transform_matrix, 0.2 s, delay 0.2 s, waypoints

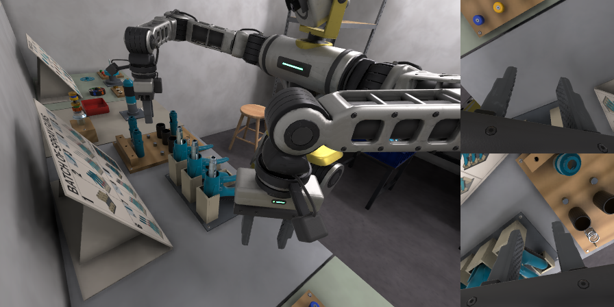R 462 -220 184, 0 0 -100, -42 -91 0, 35. L 469 290 184, 0 0 -100, 76 -65 0, 48. Base. Camera 672 426 497, -54 -63 -56, -80 60 8
right matrix: 0.908 -0.419 -0.001 0.462 -0.419 -0.908 0.004 -0.220 -0.003 -0.004 -1.000 0.184; gripper: 0.035
left matrix: 0.647 0.762 -0.002 0.469 0.762 -0.647 -0.003 0.290 -0.003 0.000 -1.000 0.184; gripper: 0.048
base: 0.000 0.000 0.000

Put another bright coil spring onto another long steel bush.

right matrix: 0.957 -0.291 0.000 0.482 -0.291 -0.957 0.000 -0.331 0.000 0.000 -1.000 0.146
left matrix: 0.647 0.762 -0.002 0.469 0.762 -0.647 -0.001 0.290 -0.003 -0.001 -1.000 0.185
base: -0.001 0.000 0.000
